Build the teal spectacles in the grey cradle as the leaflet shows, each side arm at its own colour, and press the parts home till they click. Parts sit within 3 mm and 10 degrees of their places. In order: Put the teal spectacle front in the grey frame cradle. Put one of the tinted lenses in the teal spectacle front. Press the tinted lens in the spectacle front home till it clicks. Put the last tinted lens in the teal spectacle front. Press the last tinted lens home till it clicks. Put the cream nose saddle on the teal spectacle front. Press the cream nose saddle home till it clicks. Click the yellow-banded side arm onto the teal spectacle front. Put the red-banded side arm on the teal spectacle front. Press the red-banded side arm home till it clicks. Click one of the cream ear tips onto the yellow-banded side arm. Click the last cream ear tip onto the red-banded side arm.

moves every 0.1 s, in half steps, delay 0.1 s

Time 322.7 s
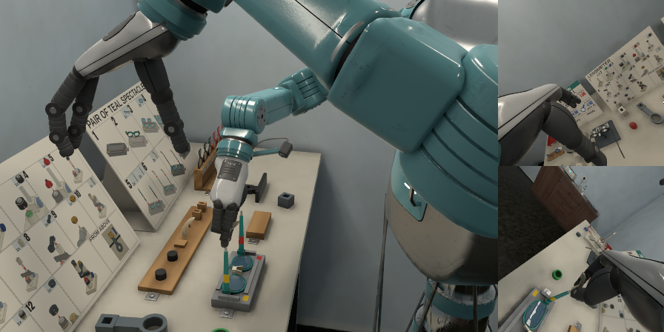C524 R492613428489599495477493403000t515538624i516555626m506545564e532571518 L469544367500600500600500497096t515512623i521394624m504394625e541525318

R500510500
R500512500
R500512500
R500498500
hold
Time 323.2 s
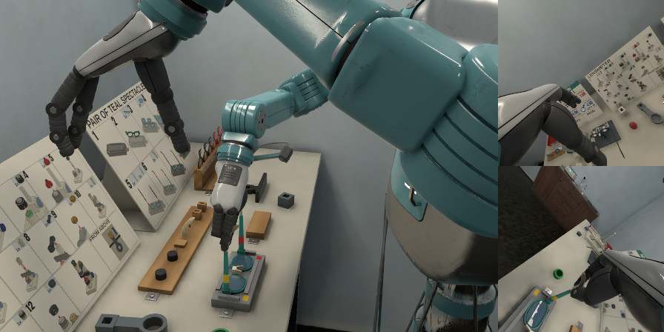C524 R492614428489599495477493403000t515538624i516554625m506545564e532572518 L469544367500600500600500497096t515512623i521394624m504394625e541525318

hold
hold
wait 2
R500502500t503515495i502487495m500500499
R500506503t503516494i502486494
R500510503
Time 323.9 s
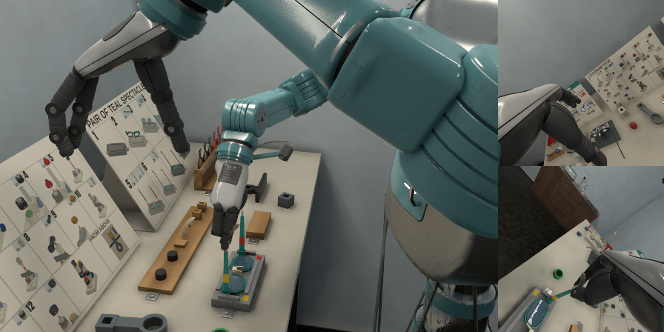C524 R492614428489599495477493403000t515538624i516554625m506545563e532572518 L469544367500600500600500497096t515512623i521394624m504394625e541525318

R500512503i503485494
R502516501
R500520503
R500520503
hold
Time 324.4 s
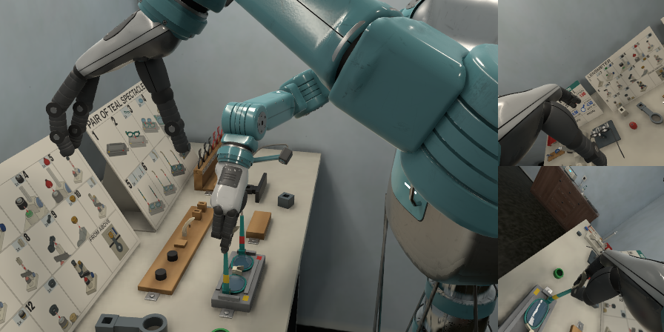C524 R491616428489599495477492403000t515539624i518555626m506545563e533573518 L469544367500600500600500497096t515512623i521394624m504394625e541525318

R502510501
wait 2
R502504501
R502500501t503511496i501488495
Rt501504499i500496499
Rt500499500i500501500
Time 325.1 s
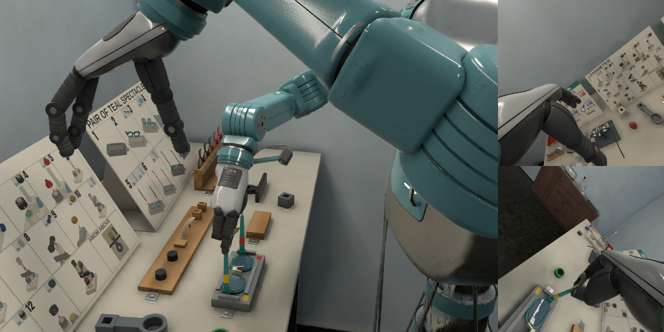C524 R492616428489599495477493403000t515539624i517555626m506545563e533573518 L469545367500600500600500497096t515512623i521394624m504394625e541525318

Rt500499500i500501500
Rt500498500i500502500
Rt500498500i500502500
Rt500496500i500504500
Rt500498500
Rt500498500i499502500m500499505
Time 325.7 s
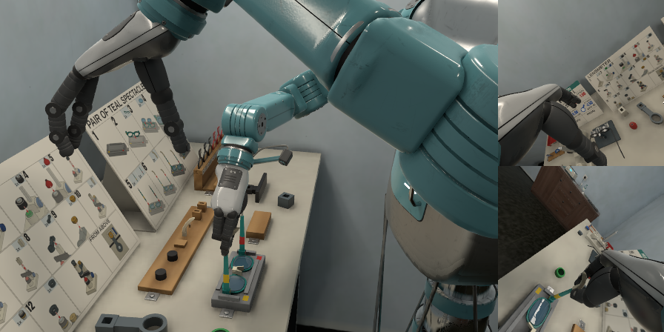C524 R492616428489599495477493403002t515535624i517559626m506545563e533573518 L469544367500600500600500497096t515512623i521394624m504394625e541525318

Rm500499506
R497496500t500498500
R490486503i499500499
R481474505m500500502
R477462507i499500500m500500502
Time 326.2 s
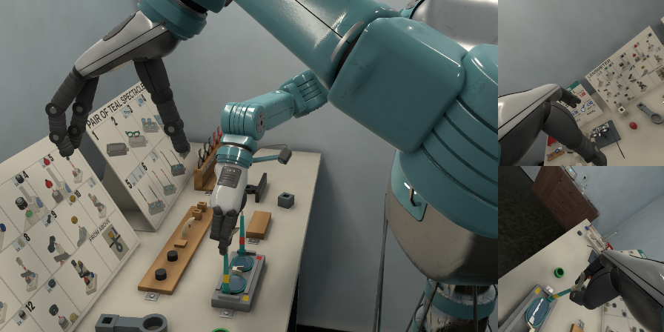C524 R490614428489599495477493403005t515532624i516561625m506544569e532571518 L469544367500600500600500497096t515512623i521394624m504394625e541525318

R476460512m500500502
R475476526m500500502
R473496545m500500502
R471518568m500500502
R466530584m500500502
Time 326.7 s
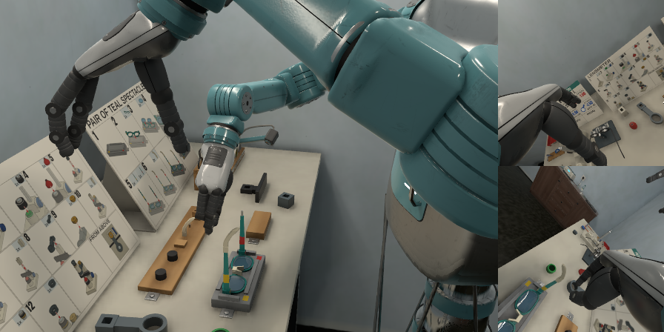C524 R484609436489599495477493403005t515532624i515561626m506543572e531568523 L469544367500600500600500497096t515512623i521394624m504394625e541525318

R463536595499498502500m500500502
R460536598
R460538598
R460538598500498500500
R460540598
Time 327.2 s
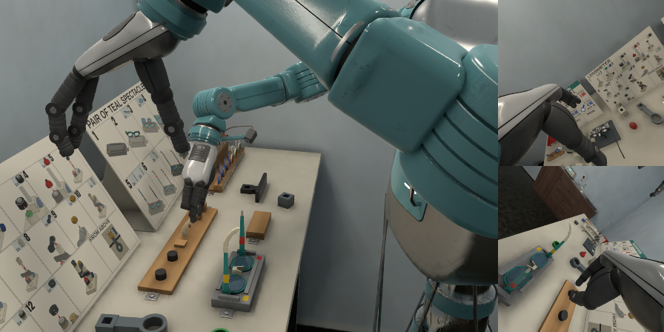C524 R475617458488599494478492403005t515532624i515561626m506543574e536568532 L469544367500600500600500497096t515512623i521394624m504394625e541525318

R463542595500498500500
R469546577
R477548556
R487550530
R495544514
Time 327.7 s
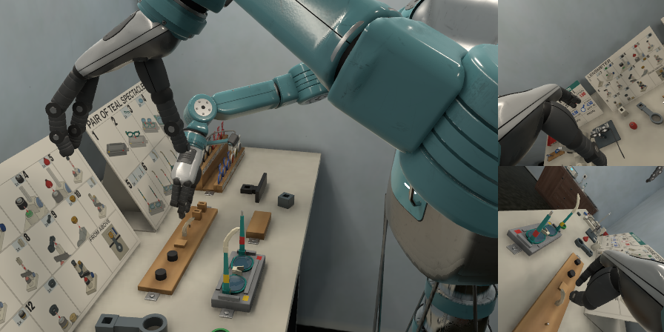C524 R466629480489599493480491402005t515532624i515561626m506543574e538570532 L469544367500600500600500497096t515512623i521394624m504394625e541525318

R499528504
hold
hold
hold
hold
hold
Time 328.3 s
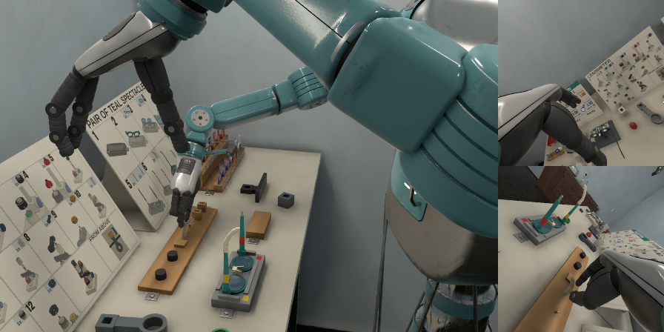C524 R465635482488599494480492402005t515532624i515561626m506543574e538572530 L469544367500600500600500497096t515512623i521394624m504394625e541525318

hold
R498514499499500502500
R498526499499498502500
R500532497
R500528500
R501518498
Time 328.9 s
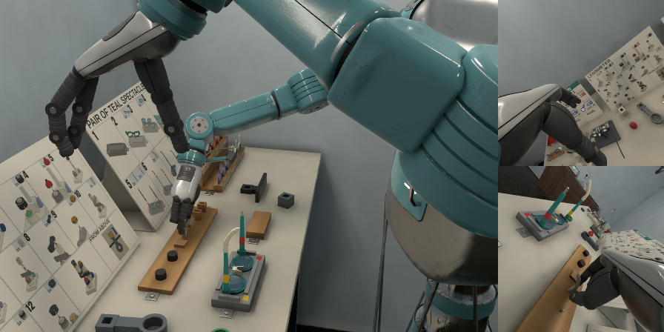C524 R465641481488599493481491402005t515532624i515561626m506543574e537574526 L469545367500600500600500497096t515512623i521394624m504394625e541525318

R500506500
hold
Rt500502500i500496500
R500500500t501504500i501494500
Rt500504500i501494500
Rt500504500i501494499
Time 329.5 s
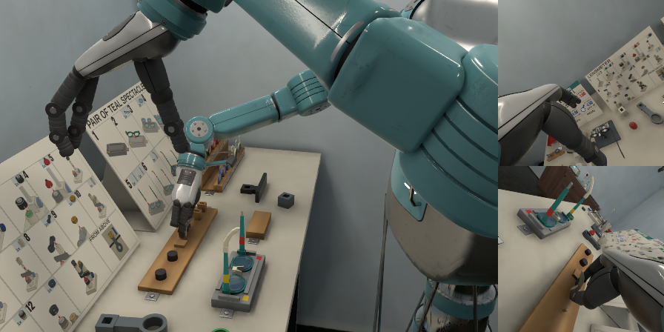C524 R465641481488599493480491402002t515534624i516558626m506543574e537574526 L469544367500600500600500497096t515512623i521394624m504394625e541525318

Rt500504500i501494499
Rt500502499i500496499
Rt501506497i501493497m500500498
Rt501510496i502490496m500500497
Rm500500497
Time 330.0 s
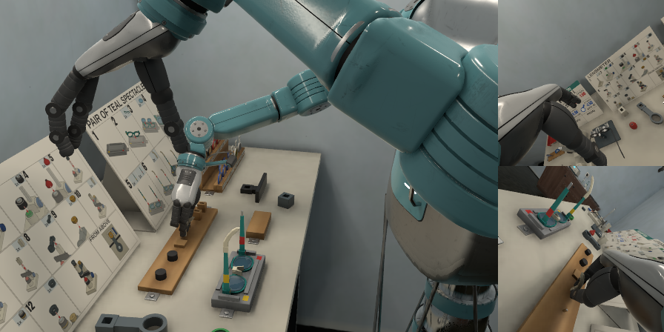C524 R465641481488599493480491402000t515536624i516554626m506543574e537574526 L469544367500600500600500497096t515512623i521394624m504394625e541525318

Rm500500497
Rm500500497
Rm500500497
hold
Rm500500497
R500492500
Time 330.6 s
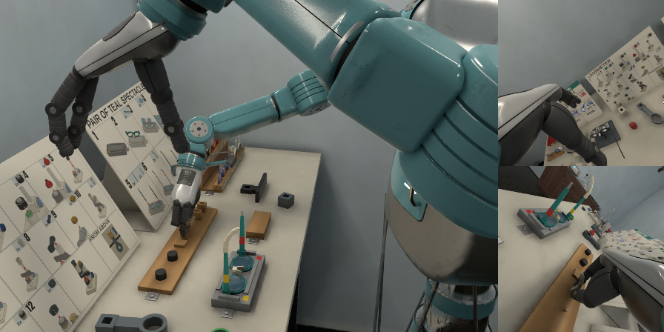C524 R465641481488599493480491402000t515537624i517554625m506544568e537574526 L469544367500600500600500497096t515512623i521394624m504394625e541525318

R500478500t502509497m500500497e499488517
R503462500
R504450498
R520444487m500501498
R542442472498502499500
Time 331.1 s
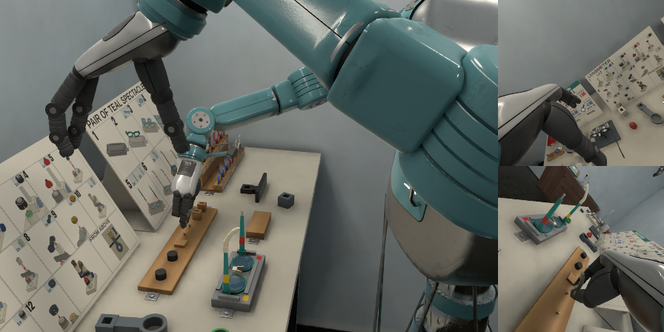C524 R466633481488599494480491402000t515537623i517554625m507544564e538571533 L469544367500600500600500497096t515512623i521394624m504394625e541525318

R564444459
R576442450
R581442446500502497500
R581440444
R577446448
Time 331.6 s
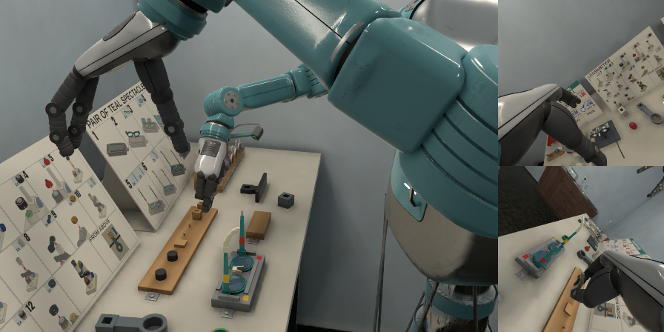C524 R481619471488599494479491403000t515537623i517554625m507545563e545568543 L469544367500600500600500497096t515512623i521394624m504394625e541525318

R568456454498500499500e506488515
R552474465
R533494477
R516508489500500497500
hold
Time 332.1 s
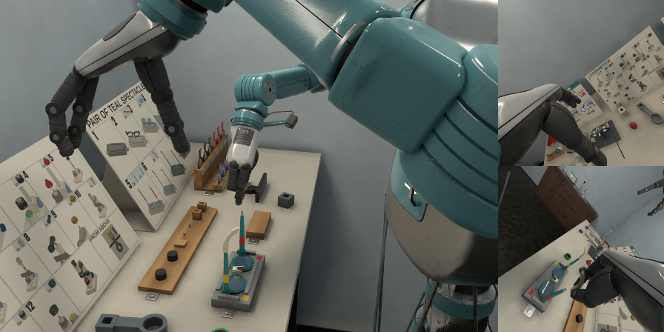C524 R497610460489599494478491403000t515537623i517554625m507545563e547567546 L469544367500600500600500497096t515512623i521394624m504394625e541525318

R501502498498500499500
hold
hold
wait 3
R500502500
R498506499501502498500
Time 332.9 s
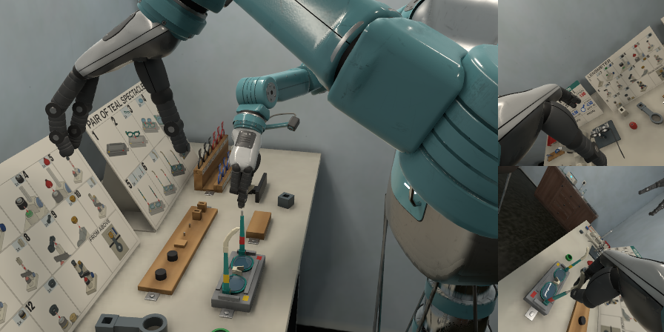C524 R498611460489599493478491403000t515537623i517554625m507545563e547567546 L469544367500600500600500497096t515512623i521394624m504394625e541525318

R500510497501504498500
R500512497501502498500
R500512500
R500512500
R500512500
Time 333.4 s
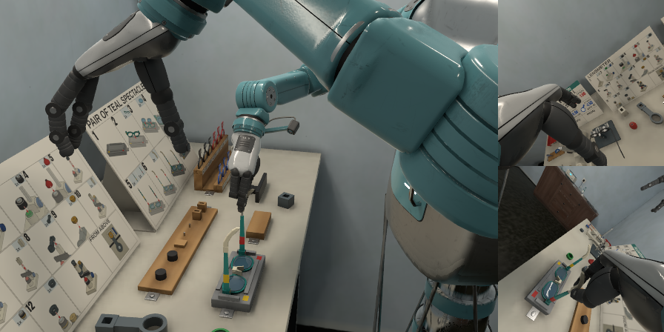C524 R498613459490599494476492403000t515537623i517554625m507545563e547568545 L469544367500600500600500497096t515512623i521394624m504394625e541525318

R502514501
R500500500
Rt503509498
hold
hold
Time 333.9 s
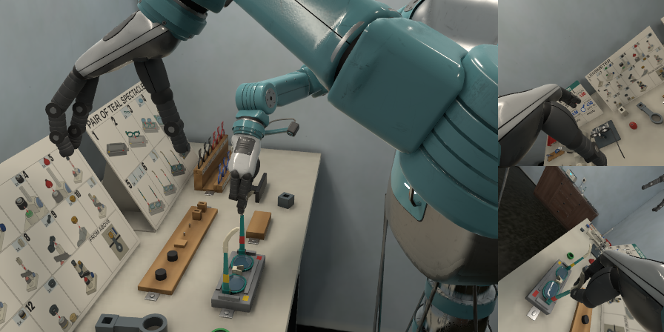C524 R498614459490599494476492403000t516537624i517554625m507545563e547568544 L469545367500600500600500497096t515512623i521394624m504394625e541525318

hold
hold
Rt502511496i501489496
R500504503t502514495i502486494
R500508503
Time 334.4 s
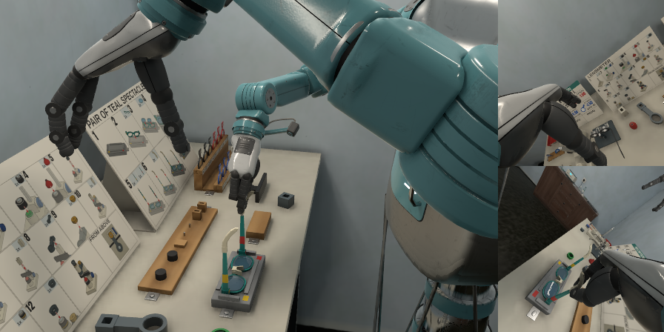C524 R498614459490599494476492403000t516537624i517554625m507545563e547568544 L469544367500600500600500497096t515512623i521394624m504394625e541525318

R502510501t502514495i503485494
R502514501
R502518501
R502520504
hold
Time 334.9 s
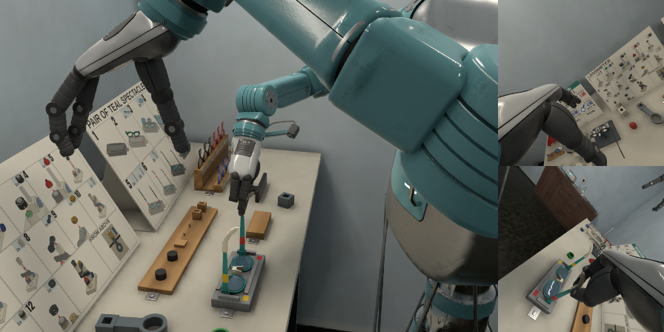C524 R498615459490599493476491403000t516538624i519554625m507545563e547569545 L469544367500600500600500497096t515512623i521394624m504394625e541525318

hold
R502510501
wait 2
R502504501
R502500501t502510496i500487495
Rt501504499i500496499
Rt500499500i501500500
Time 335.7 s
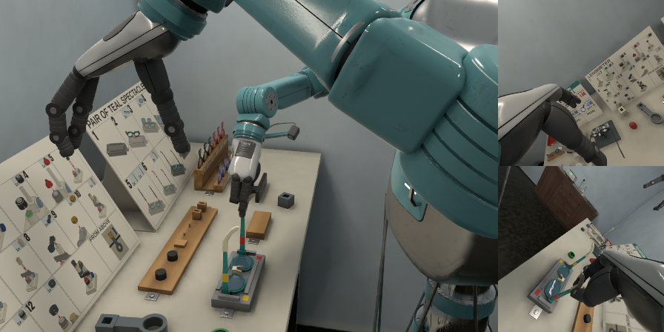C524 R498616460490599494476492403000t516537624i518554626m507545563e548569545 L469545367500600500600500497096t515512623i521394624m504394625e541525318

Rt500499500i501501500
Rt500499500i500502500
Rt500498500i500502500
Rt500497500i500503500
Rt500498500
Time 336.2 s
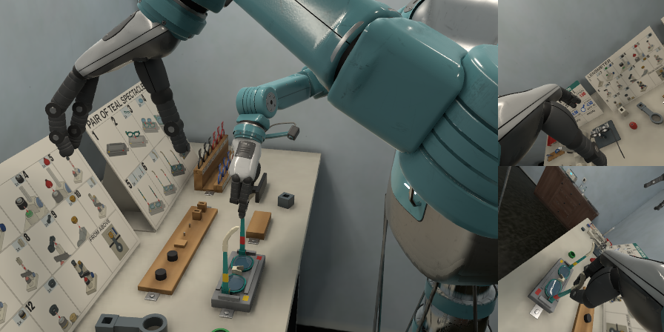C524 R498616460490599494476492403001t515535624i519557626m507545563e548569545 L469544367500600500600500497096t515512623i521394624m504394625e541525318

Rt501500500
Rt500501500i498503500m500499504
R497496500t500499500m500498507
R490486503i498502499m500498507
R482472504i499501500m500500506
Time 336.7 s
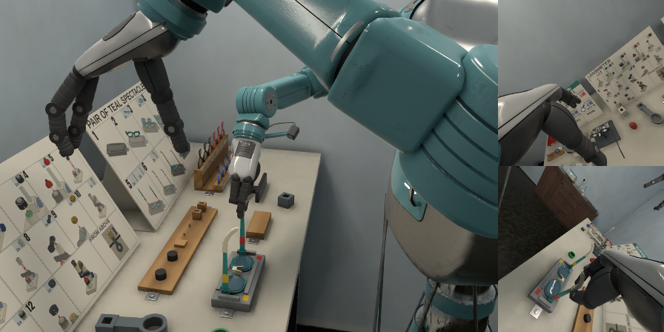C524 R497615460490599494476492403004t516533624i517561626m507542569e547569545 L469544367500600500600500497096t515512623i521394624m504394625e541525318

R476460505500504500500i499500500m500501504
R475454503501508498500i499500500m500501503
R475458503503516500500
R478466503503524500500t499497501i499503500m500500501
R478470503503532500500t500491501i500509500
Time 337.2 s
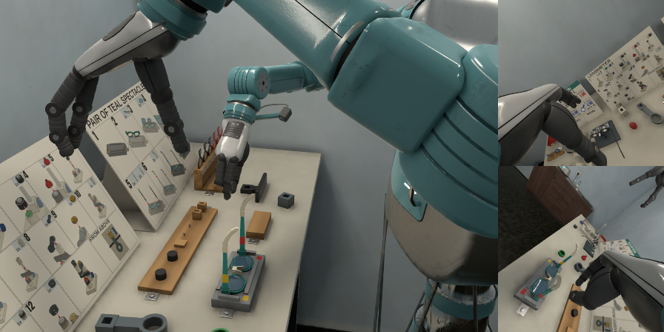C524 R491605461490599496466493406006t515532624i515562625m507543574e543565544 L469544367500600500600500497096t515512623i521394624m504394625e541525318

R478472503502536497500t500487500i500512500
R476474502504538498500t500490500i500510500
R477476500504538498500
R479476501504538498500
R479476501504538498500
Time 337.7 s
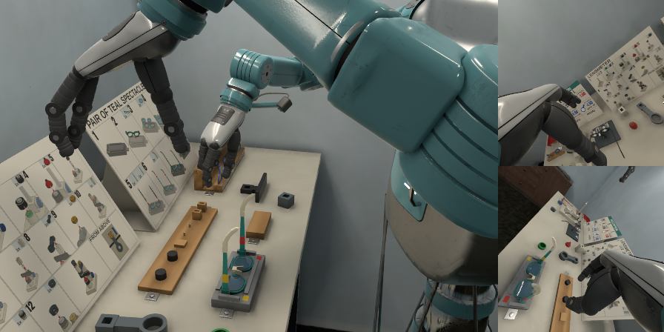C524 R485598462492600503436497423024t515520625i515574626m507543574e540564541 L469544367500600500600500497096t515512623i521394624m504394625e541525318

R478476503503538500500
R479478501503536500500
R484482501503528500500
R490488500503518500500
R494496501501510498500
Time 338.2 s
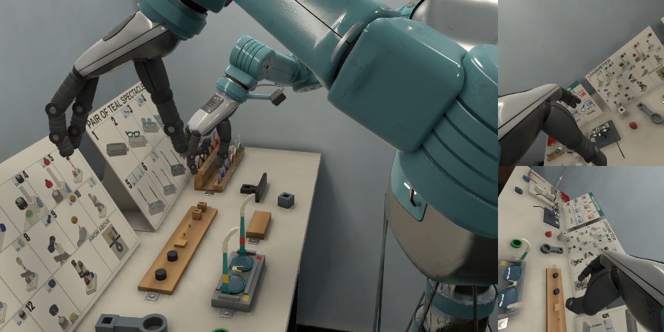C524 R481593462494600507418499443025t515519625i515574626m507543574e536563536 L469544367500600500600500497096t515512623i521394624m504394625e541525318

hold
hold
hold
hold
hold
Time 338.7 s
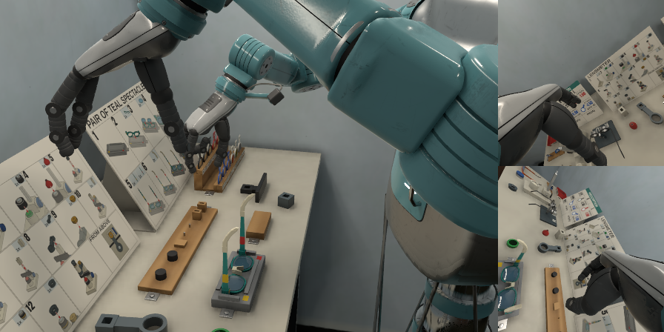C524 R480593462495600507416500445025t515519625i515574626m507543574e535563535 L469544367500600500600500497096t515512623i521394624m504394625e541525318

hold
hold
hold
hold
hold
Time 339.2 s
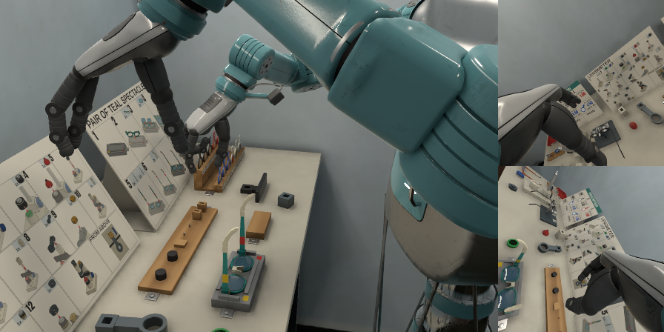C524 R480593463495600507416500445025t515519625i515574626m507543574e535563535 L469544367500600500600500497096t515512623i521394624m504394625e541525318

done
